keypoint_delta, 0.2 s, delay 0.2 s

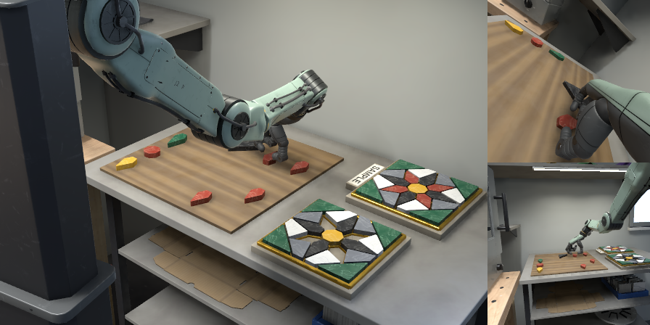R 74 795 1532, 0 100 0, -58 0 82, 24, tips 22 26 129, 22 86 130, 8 52 90, -13 48 80. Base. Camera 821, 0 47 88, 100 -1 0

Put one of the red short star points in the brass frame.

R500510500495500506506500493t500505500i500492500m500500500r500500500 B500500500
